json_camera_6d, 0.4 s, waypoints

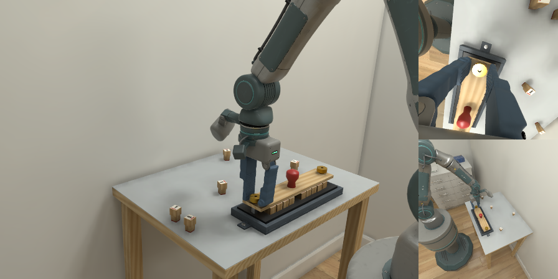R 96 129 926, -2 94 34, -67 -26 69, 35. Camera 494, 2 -94 -34
{"arm": {"position": [0.096, 0.129, 0.926], "rotation": [-0.739, 0.213, -0.639, -0.674, -0.261, 0.691], "gripper": 0.035}}

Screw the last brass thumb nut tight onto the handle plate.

{"arm": {"position": [0.091, 0.134, 0.914], "rotation": [0.085, 0.335, -0.938, -0.996, 0.004, -0.089], "gripper": 0.035}}
